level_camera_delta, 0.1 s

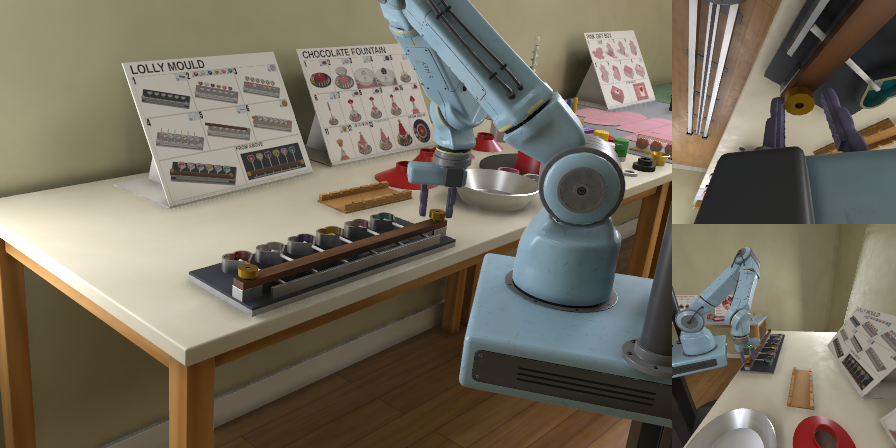R 238 457 1376, 0 100 0, -100 0 0, 37. Base. Camera 1303, 2 34 94, 100 -7 0

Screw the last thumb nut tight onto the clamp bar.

R499500506500449500500 B500500500
